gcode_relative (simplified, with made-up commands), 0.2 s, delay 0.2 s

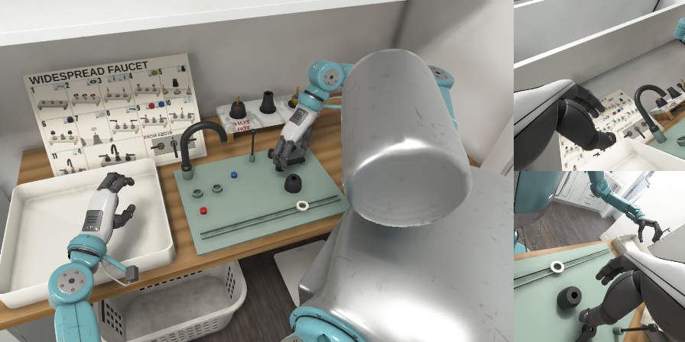R 387 -250 106, 1 0 -100, 21 98 0, 60, tips 15 9 125, 21 84 125, 4 84 125. L 588 109 148, 35 -78 -52, -37 39 -84, 40, tips 15 -19 124, 21 -75 125, 4 -74 125. Base. Camera 81 375 709, 40 -60 -69, -82 -57 2

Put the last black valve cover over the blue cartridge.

T1 G91 G1 X-1.4 Y1.2 Z-6.4 A0.0 B0.0 C0.6 S60.2
T2 G91 G1 X0.0 Y0.0 Z0.0 A0.0 B0.0 C0.0 S40.4
